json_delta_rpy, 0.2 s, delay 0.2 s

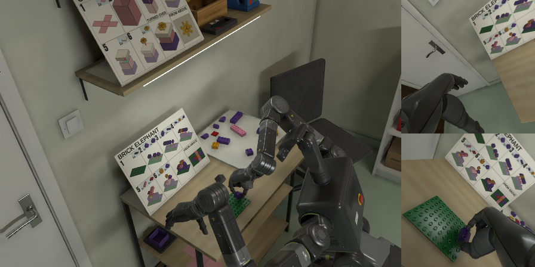R 458 43 827, 0 -3 -100, 100 -8 0, 14, tips 17 27 124, 16 67 125, 7 45 63, -10 43 56, -22 41 51. L 500 412 1015, 0 0 -100, -100 0 0, 96, tips 15 12 123, 21 -106 124, 4 -106 125, -13 -107 122, -28 -104 102. Base. Camera 78 1090 2001, 36 -71 -61, -91 -41 -7

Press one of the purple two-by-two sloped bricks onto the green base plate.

{"right": {"position": {"x": 0.1, "y": -0.4, "z": -0.4}, "rotation": {"roll": -0.1, "pitch": 0.0, "yaw": -0.7}, "grip": 0.00}}
